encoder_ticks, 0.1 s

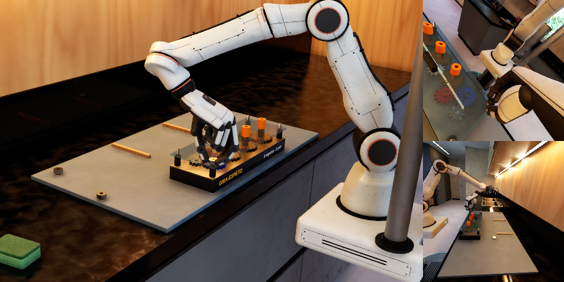R joints -28 22 92 -43 128 139, 441 192 113, 0 -1 -100, -92 -40 0, 16, tips 20 48 176, 34 87 178, 8 85 178, -14 61 80, -31 59 72. Torso joints 526. Base. Camera -362 1471 736, 50 -79 -36, -83 -55 5
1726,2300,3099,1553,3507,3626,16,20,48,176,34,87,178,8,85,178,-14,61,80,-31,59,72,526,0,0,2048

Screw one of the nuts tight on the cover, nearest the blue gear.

1789,2294,3106,1688,3471,3805,2,21,51,175,34,85,177,8,83,177,-14,60,79,-30,59,73,526,0,0,2048
